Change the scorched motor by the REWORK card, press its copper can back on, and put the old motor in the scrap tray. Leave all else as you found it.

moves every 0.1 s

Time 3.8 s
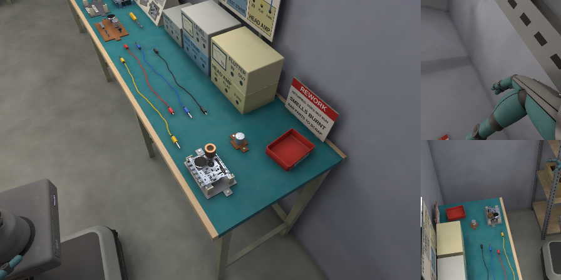C553 R427621272569503572567460438081t513490603i518589604m503589605e345602317

R501500500
B504501500
B514503500
B528505500
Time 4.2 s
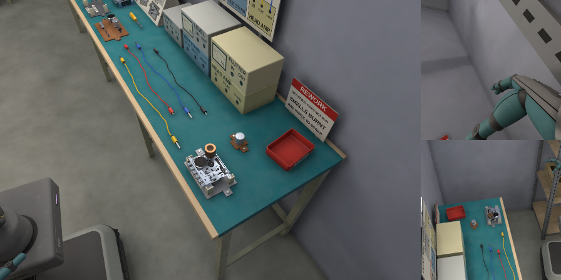C553 R429621273569502572567460437081t513490603i518589604m503589605e347602319

B542507500
B552509500
B559511500
B563512500
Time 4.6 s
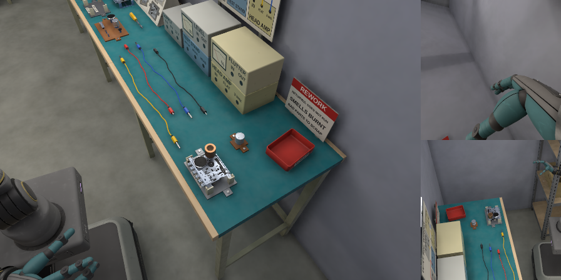C553 R449621285569503572567460437081t513490603i518589604m503589605e364602329

B563511501
B558510501
B550509500
B539507500
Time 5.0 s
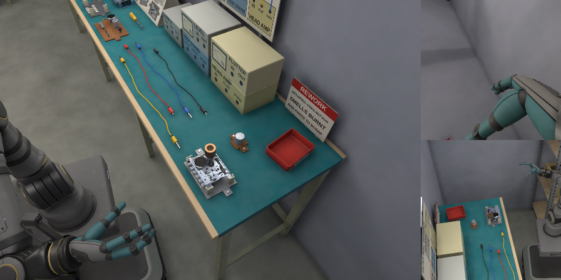C553 R469621298569503572567460438081t513490603i518589604m503589605e385602342

B526505500
B512502500
hold
hold
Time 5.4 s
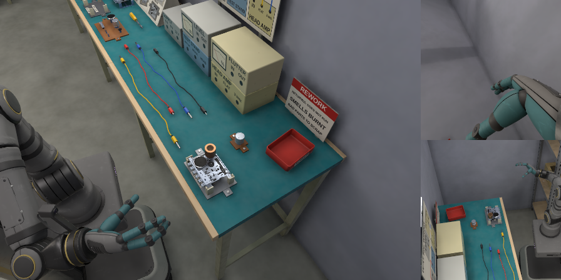C553 R472621300569503572567460438081t513490603i518589604m503589605e391602346

hold
hold
R507501506499501503500t500502501i500498501m500497500
R513503513498502506500t500508501i500492501m500492500
R523507525495503511500t500506501i500494501m500499500
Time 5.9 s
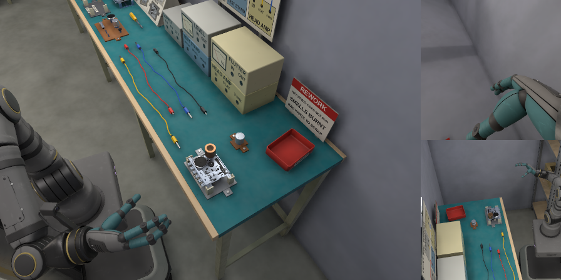C553 R474621301569505572567461437081t513493604i518586605m503586605e390602347

R530510535494504514500t500518503i500489502m500493500
R535515544492505518500t500504500i500498500m500496500
R536519551491506521500i500498499m500495500
R535523555491506522500t500502500i500498500m500498500
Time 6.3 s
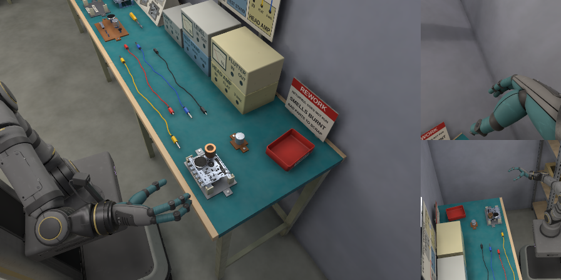C553 R484626314570523568571469437065t513502605i518578606m503581605e383605354

R532526557490507523500t501522499i499486500m500491500
R527529558490507523500t500502500i500498500m500498500e484512524
R522532559490507523500t500509499i500493500m500495500e487512522
R517535559490507522500t499486499i501508499m500503500e491512523
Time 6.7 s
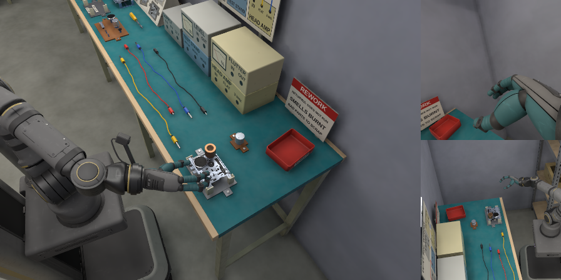C553 R493636333566547559573481434050t513511605i517572606m503576605e378608362

R513536559490506522500i500507499m500503500e496513527
R508537558490506522500t500489499e502517537
R504539557491506522500e507524547
R501539551491506520500e508529549
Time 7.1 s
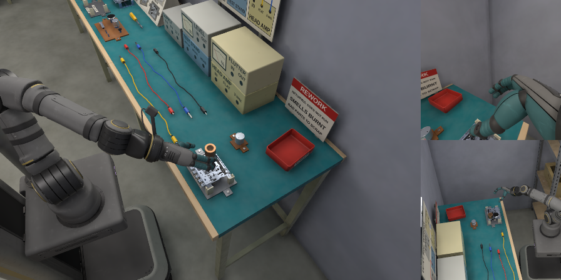C553 R496648352555568549572491431066t512500605i518578605m503578605e377614372

R498537545492506519500
R497530534494505515500
R497522524496503512500
R499514513498502507500
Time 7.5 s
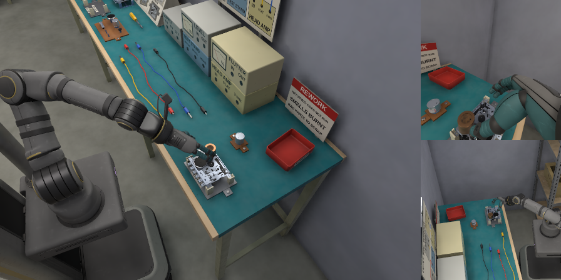C553 R495660364544580540569498427066t513500604i517578605m503578605e380623385

R500506506
hold
hold
hold
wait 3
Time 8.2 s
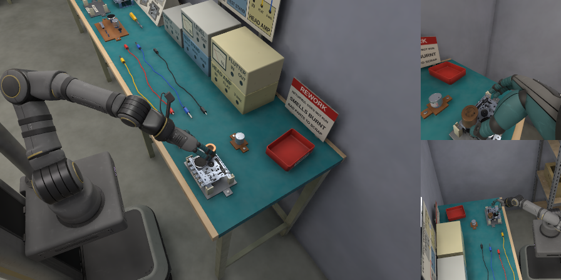C553 R495661366542582539568500427066t513500604i517578605m503578605e380624386

R502500500
hold
hold
R501499499
hold
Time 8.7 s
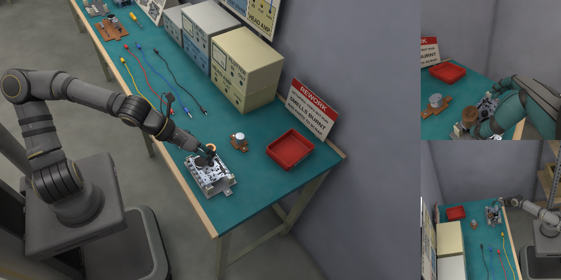C553 R495661366542582539568500427066t513500604i517578605m503578605e380624386

hold
R503506502t500504500i500496500m500497500
R506512504t500506500i500494500m500495500
R509520507t500506500i500494500m500495500
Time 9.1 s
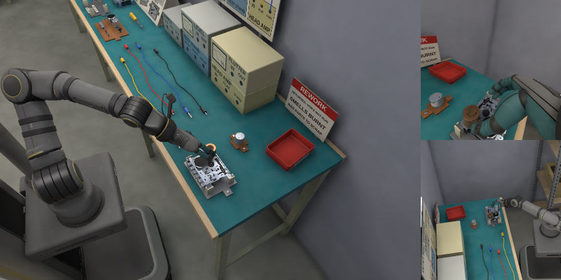C553 R496663367542582539568500427058t513504604i517574605m503575605e381623386

R511525509t500506500i500494500m500495500
R512527510t500505500i500494500m500495500
R512527509t500505500i500495500m500495500
R510522508t500505500i500495500m500495500e512497501
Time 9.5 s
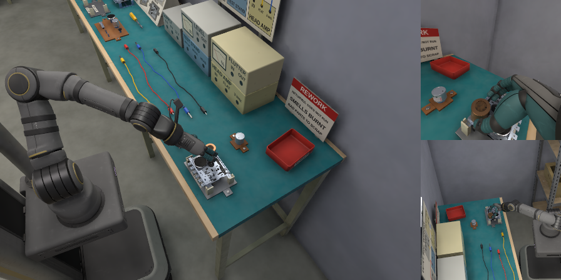C553 R500672370542582539568500427046t513510604i517567605m503569605e385622386

R507517506t500505500i500495500m500495500e509498501
R504510504t500504500i500495500m500495500e505500501
Rt500504500i500496500m500495500e503500501
Rt500504500i500496500m500495500
